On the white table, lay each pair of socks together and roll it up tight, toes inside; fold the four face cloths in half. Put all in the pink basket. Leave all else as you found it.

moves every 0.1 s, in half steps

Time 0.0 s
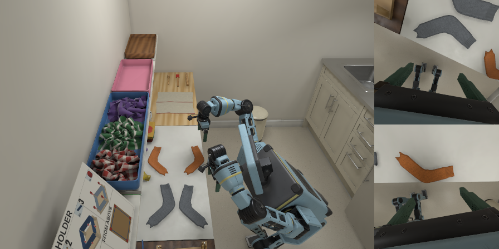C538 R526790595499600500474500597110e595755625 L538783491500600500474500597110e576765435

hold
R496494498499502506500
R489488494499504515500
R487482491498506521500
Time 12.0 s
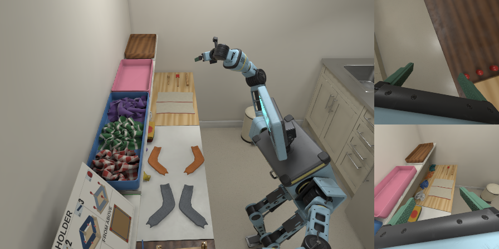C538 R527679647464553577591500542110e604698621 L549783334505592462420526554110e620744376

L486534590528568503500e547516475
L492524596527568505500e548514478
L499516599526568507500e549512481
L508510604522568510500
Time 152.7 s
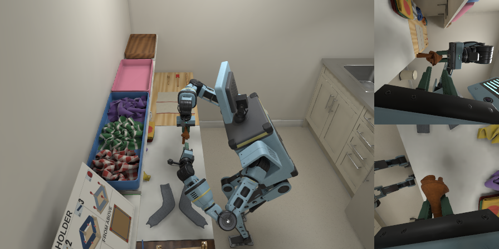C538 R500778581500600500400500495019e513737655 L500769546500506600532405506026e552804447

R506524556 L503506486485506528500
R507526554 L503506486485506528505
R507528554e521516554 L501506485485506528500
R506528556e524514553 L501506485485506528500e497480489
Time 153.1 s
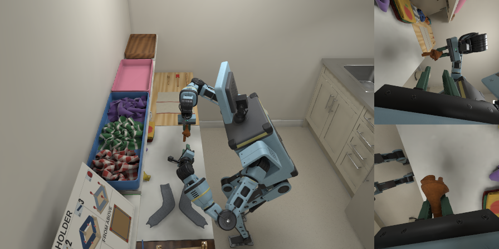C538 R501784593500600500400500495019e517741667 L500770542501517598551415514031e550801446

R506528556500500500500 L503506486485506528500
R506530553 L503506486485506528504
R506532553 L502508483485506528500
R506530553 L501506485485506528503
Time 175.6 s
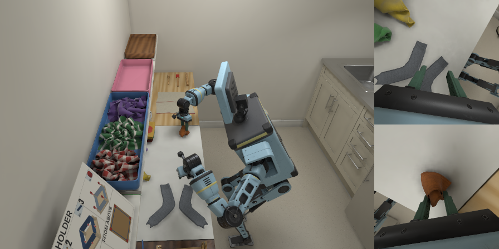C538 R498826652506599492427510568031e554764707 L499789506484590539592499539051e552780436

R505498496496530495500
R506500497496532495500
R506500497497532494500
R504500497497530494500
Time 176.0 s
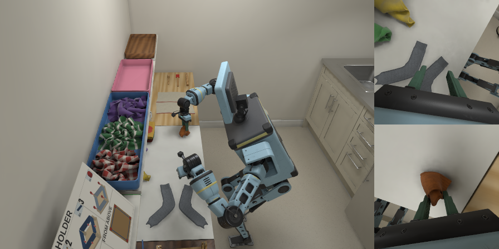C538 R499826652507599487448515584031e556764707 L499789506484591539592499539051e552779435

R503500499494528494500
R503500499487526495500
R503502499480520494500
R504502500474516493500
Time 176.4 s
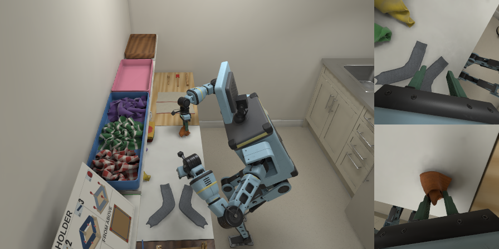C538 R500826651508597476466525591031e559764709 L499789506484590540592499539051e552779435

R504502500472514492500
R502502501472512492500
R501502503472512492500
R501502503472514492500
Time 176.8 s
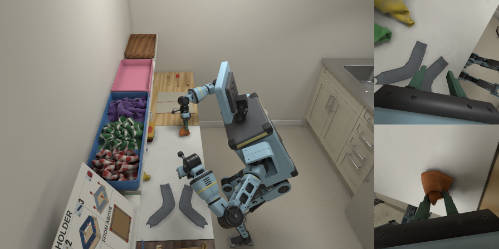C538 R500827651511589456477545586031e563765710 L499789506484590540592499539051e552779435

R503502504472512494500
R502502505470508493500
R501502507470504493500
R501504507469502495500
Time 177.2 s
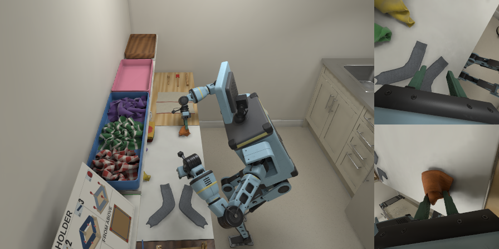C538 R501827652513576437486564575031e566767711 L499789506484590539592499539051e552779435

R501504507469500495500
R500502509469500495500
R499500506475500496500
R498500504483502498500
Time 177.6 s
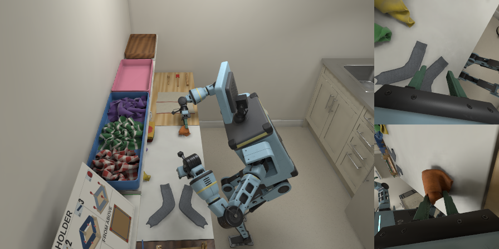C538 R501828654515560422489580559031e565769710 L499789506484591539592499539051e552779435

R499500502
R501500503497500501500
hold
hold
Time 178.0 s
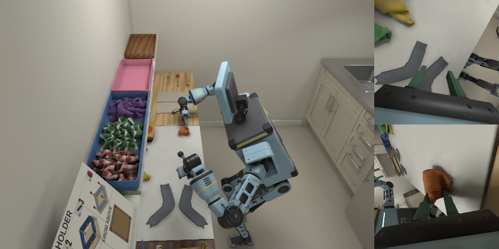C538 R501828654515557419489582556031e565769710 L499789506484590539592499539051e552779435

hold
R500496496501500498511
R501490494501500498525
R501486498
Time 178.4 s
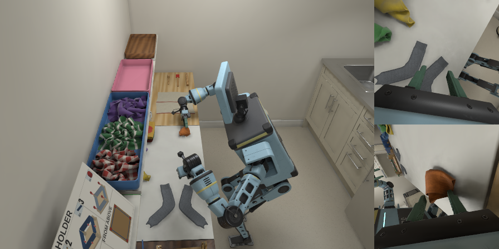C538 R501826654515557420490582556056e565769710 L499789506484591539592499539051e552779435

R503484504500500500507
R502486510
R501486514500500500503
R499486518
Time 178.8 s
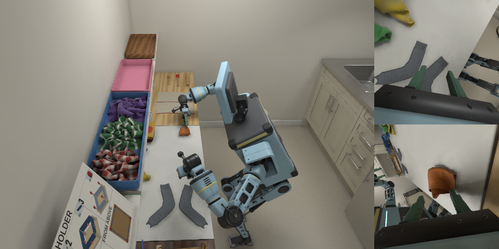C538 R501823656515557420490582557062e566768711 L499789506484590539592499539051e552779435

R499486520504500502500
R499486518510498503500
R501484514515498501505
R500482513517500502500
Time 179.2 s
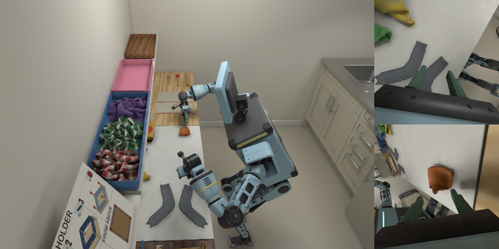C538 R501820660515563424488578562067e568767711 L499789506484591539592499539051e552779435

R499480511517500502500
R500480509517500502500
R502482505520500501500
R500484500521500502500
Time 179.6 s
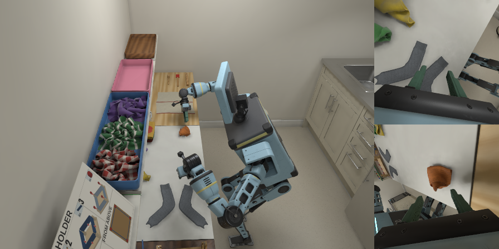C538 R501815662513574434487567573067e570765712 L499789506484591539592499539051e552779435

R500486496525500504503
R503488490525500504500
R505488487525500504500
R504490484527500505500
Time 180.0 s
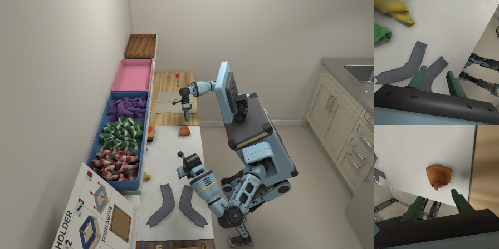C538 R502813660510586450485551585070e570764712 L499789506484591539592499539051e552779435

R503490486527498505500
R504490484528498503500e486488497 Le500500500
R504490484528500503500
R503488486527500505500
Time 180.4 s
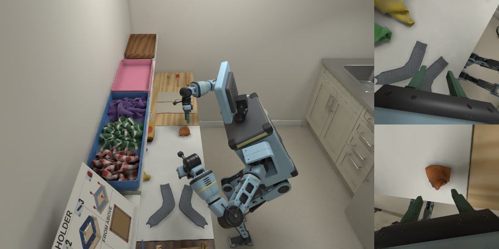C538 R502810656506595469483532593070e567762711 L499789506484591539592499539051e552779435

R503490486525500504500
R503488486525500504500
R503490486526500503500
R502492488521500502500
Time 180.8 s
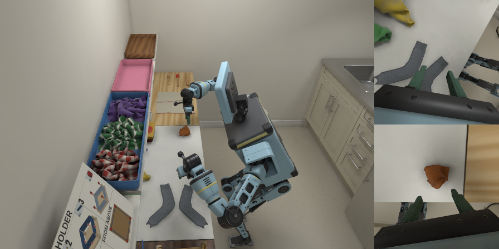C538 R503808653503599487482513598070e562761710 L499789506484591539592499539051e552779435

R502494492514500503500
R502496496
hold
hold
hold
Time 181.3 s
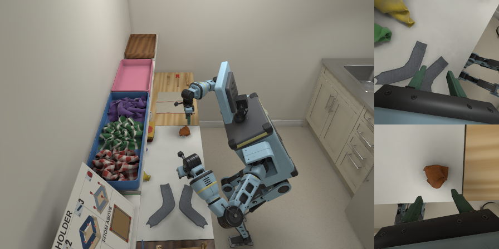C538 R503807653502600491482509598070e560760709 L499789506484591539592499539051e552779435

R499494493495504497500 L497504501498496499500
R500486484489510494497 L491508504496490498500
R500478475484518491500 L487512507496484495500
R498474470481522490500 L483516507496480495500
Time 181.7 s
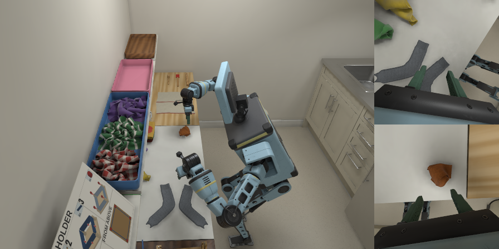C538 R503805649505599484490516598067e559760709 L497790507483592537589498545051e551779436

R497472467478524490500 L483518507496478495500
R497472467478524490497 L483516507497478494497
R499470468476524489500 L485516508497478494500
R499470468476524489500 L482516508496478495500
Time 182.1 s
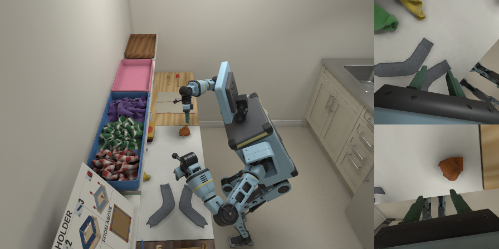C538 R503798642508594467509532594064e559759708 L493794508482593531580496559048e547780439

R497472467478524490500 L483516507494480494500
R497472467479524489497 L485516508494480494500
R496470469477524488496 L483514507496478495500
R496468469476524489500 L485516508496478495500
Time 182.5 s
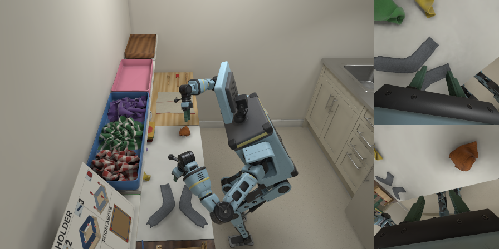C538 R502792635508586450529546584060e559759708 L490798510481595525570495572048e543781443

R496470469478524490500 L485516508497478494500
R496472469478524490500 L485516508497478494500
R495476470478520486500 L483516507496478495500
R497478471479516480500 L483516507494480494500
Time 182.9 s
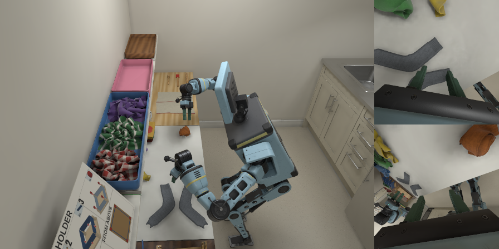C538 R502786628505576436547555569060e560760709 L486801511482597519556495582048e539782446

R497482471479514475500 L483516507494480494500
R498484474479512475500e490496497 L485514508496478495500e484488514
R497484476479512475500 L485516508496478495500e484486512
R498482474480512473500 L485514508497478494500e484494517
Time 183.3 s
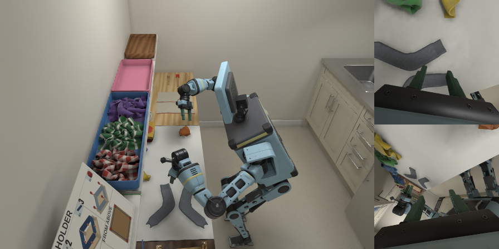C538 R501782622512564424564554555060e558759708 L483804513483598512542496591048e535781450

R498484474480512473500 L485516508497478494500e484492517
R498484474482512474500 L483516507496478495497e484482514
R498484474480512473500 L485516508496478495500e486490513
R497484476479510475500 L486514506497480494500
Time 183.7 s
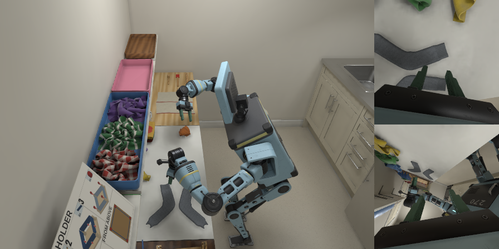C538 R501779616516550415578546542060e556760707 L479808514486599507526497596045e532779453

R494484477479512475500 L485516508497480494500
R494484477480512473500 L485516508496478495500
R497482476480512473500 L485518508496478495500e482490520
R495482475479512475500 L485522508494478494500e484484517
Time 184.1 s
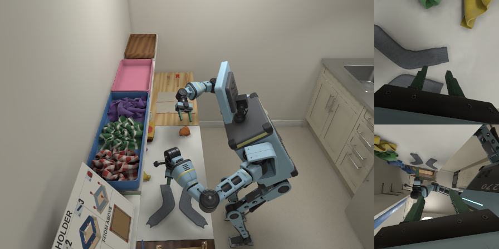C538 R500775611516533407589535528060e555762707 L476812516490599502510499599045e529779458

R494484477481512476500 L486528509497480494500e485492519
R494484477482512474500 L485534510499482493500
R495484475480512473500 L485540510501482494500
R494482477479512475500 L485544510501482494497
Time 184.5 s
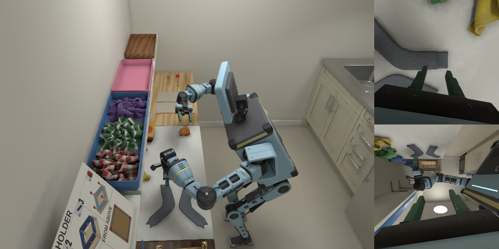C538 R499771605513517402597520516060e554766706 L473819518495600499496500600045e526779462

R493484478480512473500 L485546510501482494500
R495484479482510474500 L485544510500484496500
R496488482485508481500 L489536508500488496500
R495492488489506487500 L493522505499492497500
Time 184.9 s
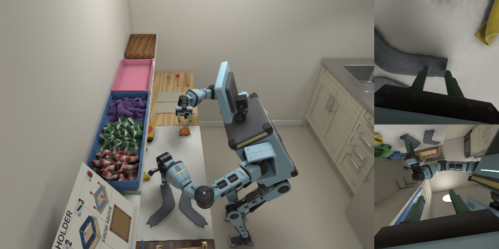C538 R498768601507502400600503507060e554776705 L470828520500600500484500599042e524783467

R498494495 L496510503500494500500
R501498498498502499500 L499504502500498500500
R500500500
hold
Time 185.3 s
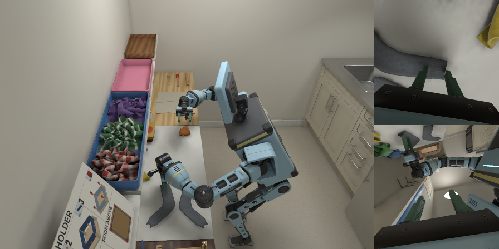C538 R498767600505499400600501505060e554778705 L469829520501600499482501598042e524784467

hold
hold
L500502500
L500506500
L500512500
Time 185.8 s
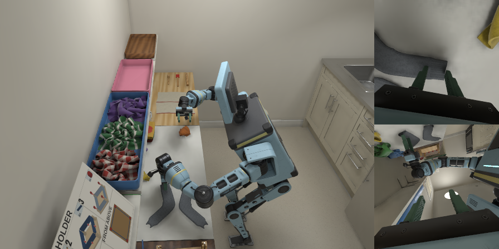C538 R498767600505500400600501505060e554778705 L469830520500600499482501598042e524784467

L500512500
L500512500
L500510500
L500512500
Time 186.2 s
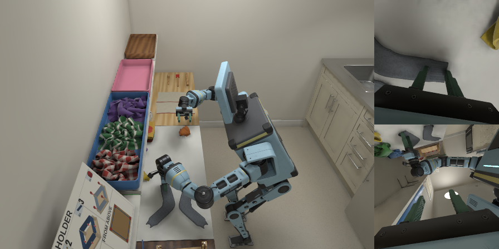C538 R498767600505500400600501505060e554778705 L469833520500600499482501598042e524786468

L500512500
L500512500
L500500500
hold
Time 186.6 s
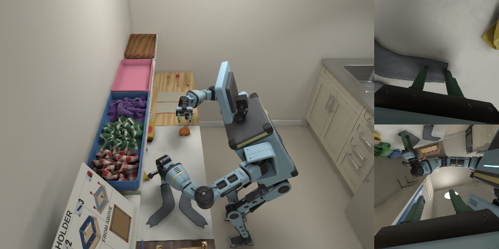C538 R498767600505500400600501505060e554778705 L469833520500600499482501598042e525786468

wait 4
L500502500
hold
L500504500
hold
L501506498500500500497
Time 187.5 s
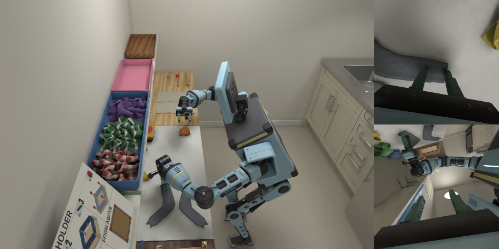C538 R498767600505500400600501505060e554778705 L469833521500600499482501598040e525786468

hold
L501504498500500500497
L500506500
hold
hold
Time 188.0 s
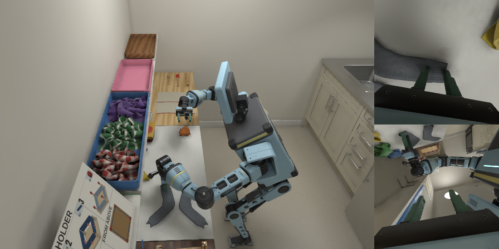C538 R498767600505500400600501505060e554778705 L469833521500600500482500598036e525786467

L501506498499500497497
hold
L500506500500500500497
hold
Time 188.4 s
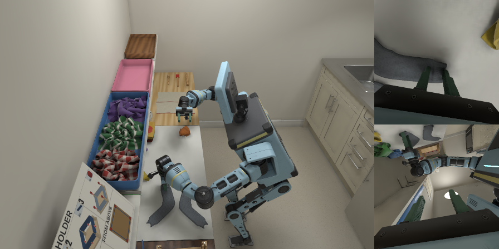C538 R498767600505500400600501505060e554778705 L469833521500600500482500598030e525786468

hold
hold
L501504498498500499497
L501506498
L501506498500500500497
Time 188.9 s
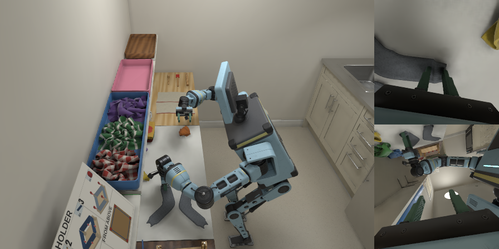C538 R498767600505500400600501505060e554778705 L469833521500600500482501598027e525786468

hold
hold
hold
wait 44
L500508500498500499497
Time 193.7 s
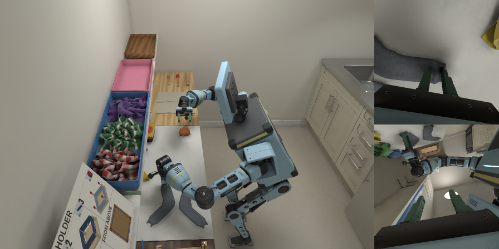C538 R498767600505499400600501505060e554778705 L469833521500600500482500598024e525786467

hold
L501506498500500500497
hold
L501506498499498497497
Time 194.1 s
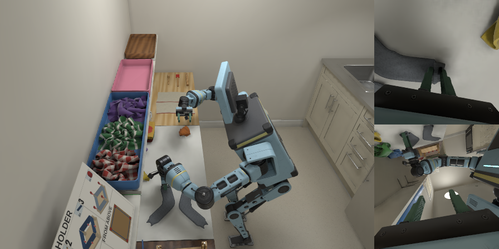C538 R498767600505500400600501505060e554778705 L469833521500600500482500598017e525786467

hold
L501506498500500500497
hold
L501506498500500500497
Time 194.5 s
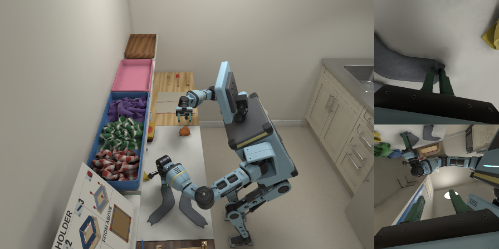C538 R498767600505500400600501505060e554778705 L469833520500600500482500598012e525786467

hold
L500506500498500499497
hold
L500506500500500500497
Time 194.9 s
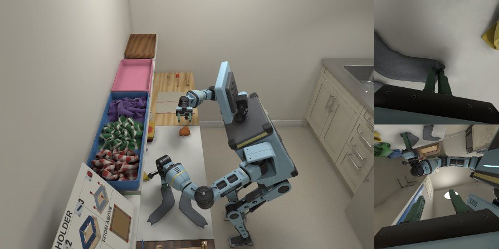C538 R498767600505500400600501505060e554778705 L469833521500600500482500598004e525786468

hold
hold
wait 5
L500488496
L503474490
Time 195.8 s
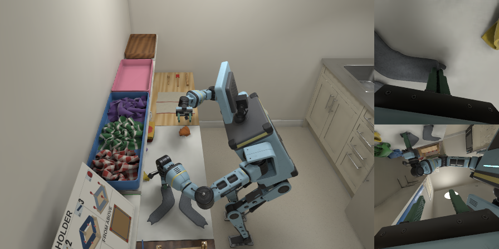C538 R498767600505500400600501505060e554778705 L469832520500600500482500598004e525786467

L506456485
L510444478
L514440474
L521446470
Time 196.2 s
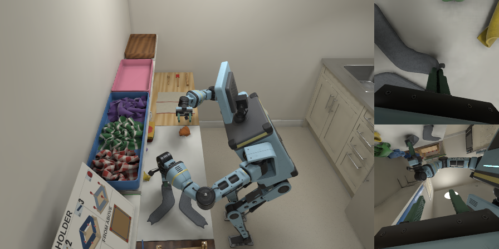C538 R498767600505499400600501505060e554778705 L471822516500600500482500598004e526782463

L523448465e514458462
L526448464e515448460
L526448464e519450460
L522448464e518452467
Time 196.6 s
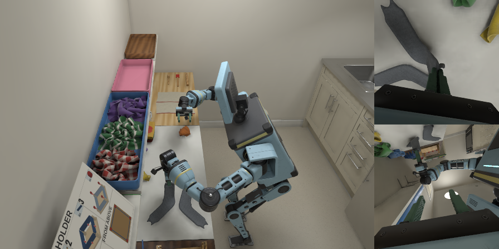C538 R498767600505499400600501505060e554778705 L477810508500600500482500598004e530772454

L516446466e518448471
Re501508498 L513444468e515452476
L508440468e514456483
L506440467e517456482
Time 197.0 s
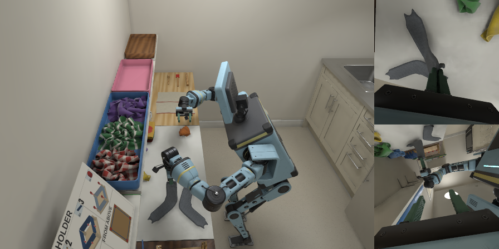C538 R498767600505499400600501505060e554779705 L480798501500600500482500598004e534762449

L506442467e514452487
L506442467499500497500e516450488
Re502498501 L505442469e517452489
L509446471500496500500e519452490
